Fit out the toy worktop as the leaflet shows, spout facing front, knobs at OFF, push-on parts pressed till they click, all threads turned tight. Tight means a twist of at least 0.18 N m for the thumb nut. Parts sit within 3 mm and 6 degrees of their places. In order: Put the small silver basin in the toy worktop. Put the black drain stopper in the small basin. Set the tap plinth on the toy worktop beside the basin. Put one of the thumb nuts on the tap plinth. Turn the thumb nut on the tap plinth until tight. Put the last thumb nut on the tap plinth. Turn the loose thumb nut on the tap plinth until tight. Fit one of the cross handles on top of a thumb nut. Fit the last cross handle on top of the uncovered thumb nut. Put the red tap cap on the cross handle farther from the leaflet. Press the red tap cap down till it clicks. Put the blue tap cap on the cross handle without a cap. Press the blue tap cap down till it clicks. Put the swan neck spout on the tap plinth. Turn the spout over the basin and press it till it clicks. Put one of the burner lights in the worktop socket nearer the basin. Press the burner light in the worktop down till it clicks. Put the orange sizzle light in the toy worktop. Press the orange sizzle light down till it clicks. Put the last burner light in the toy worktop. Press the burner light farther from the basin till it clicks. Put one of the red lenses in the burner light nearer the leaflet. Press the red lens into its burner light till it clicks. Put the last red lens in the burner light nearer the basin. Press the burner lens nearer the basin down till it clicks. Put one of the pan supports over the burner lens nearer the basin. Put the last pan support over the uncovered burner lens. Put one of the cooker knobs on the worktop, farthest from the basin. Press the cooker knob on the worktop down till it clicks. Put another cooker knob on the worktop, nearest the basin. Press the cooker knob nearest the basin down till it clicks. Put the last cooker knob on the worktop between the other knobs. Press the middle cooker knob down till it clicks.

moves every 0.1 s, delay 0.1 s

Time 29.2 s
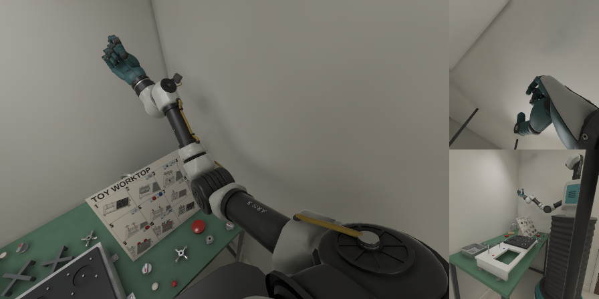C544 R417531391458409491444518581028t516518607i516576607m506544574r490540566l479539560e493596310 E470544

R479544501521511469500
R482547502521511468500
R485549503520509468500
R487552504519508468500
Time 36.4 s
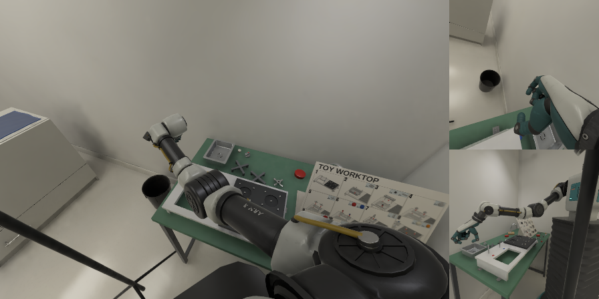C544 R438643398500600500450500587028t516518607i516576607m506544574r490540566l479539560e489596307 E470544

B504500510
B503500507
B502500504
B501500502
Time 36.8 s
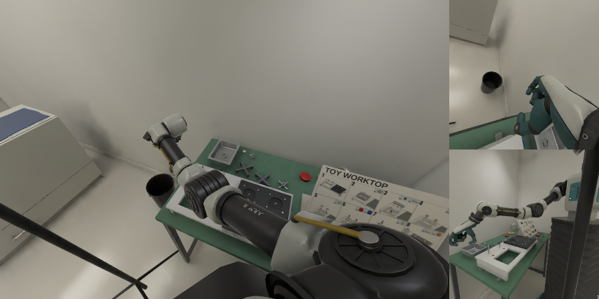C544 R438643398500600500450500587028t516518607i516576607m506544574r490540566l479539560e489596307 E470544

hold
hold
hold
hold
hold
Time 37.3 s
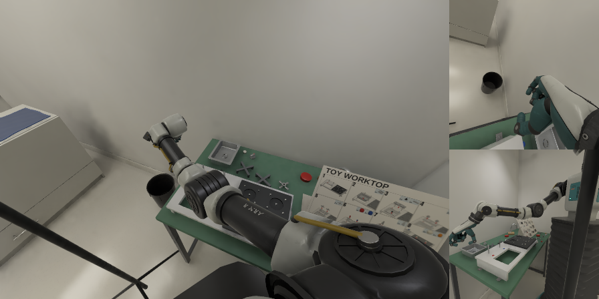C544 R438644398500600500450500587028t516518607i516576607m506544574r490540566l479539560e489596307 E470544

hold
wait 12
B501499505
B502497517
B504495533
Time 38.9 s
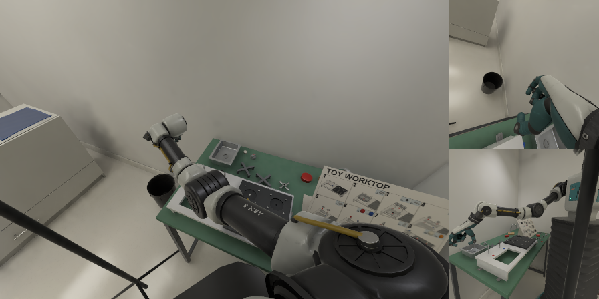C544 R438643398500600500450500587028t516518607i516576607m506544574r490540566l479539560e489596308 E470544

B507493548
B509491559
B510489567
B510488572
